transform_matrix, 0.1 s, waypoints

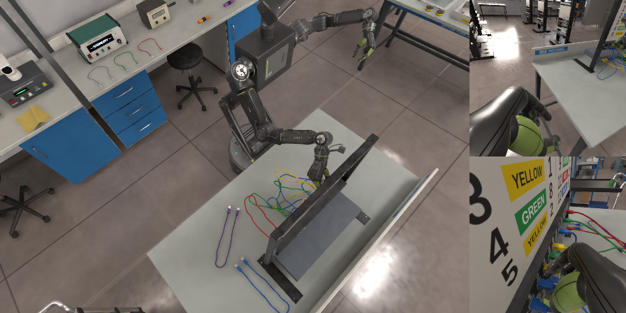R 688 -289 202, 63 -1 -78, 0 -100 0, 5, tips 13 34 123, 16 63 126, 7 45 63, -10 43 56, -22 41 51. L 332 421 284, -11 -63 -77, -99 17 1, 14, tips 15 -26 124, 15 -67 126, 7 -44 74, -10 -40 66, -21 -39 60. Base. Camera 797 -855 1322, -40 30 -87, 68 74 -6
right matrix: 0.775 -0.004 0.632 0.688 -0.001 -1.000 -0.006 -0.289 0.632 0.004 -0.775 0.202; gripper: 0.005; thumb: 0.013 0.034 0.123; index: 0.016 0.063 0.126; middle: 0.007 0.045 0.063; ring: -0.010 0.043 0.056; little: -0.022 0.041 0.051
left matrix: -0.123 -0.986 -0.113 0.332 -0.758 0.167 -0.631 0.421 0.641 0.009 -0.768 0.284; gripper: 0.014; thumb: 0.015 -0.026 0.124; index: 0.015 -0.067 0.126; middle: 0.007 -0.044 0.074; ring: -0.010 -0.040 0.066; little: -0.021 -0.039 0.060
base: 0.000 0.000 0.000

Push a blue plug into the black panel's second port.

right matrix: 0.775 -0.004 0.632 0.689 -0.001 -1.000 -0.006 -0.290 0.632 0.004 -0.775 0.201; gripper: 0.008; thumb: 0.013 0.032 0.123; index: 0.015 0.066 0.126; little: -0.021 0.041 0.053
left matrix: -0.123 -0.986 -0.112 0.332 -0.761 0.166 -0.627 0.422 0.637 0.008 -0.771 0.283; index: 0.016 -0.068 0.126; middle: 0.007 -0.044 0.075; ring: -0.010 -0.040 0.065
base: 0.000 0.000 0.001
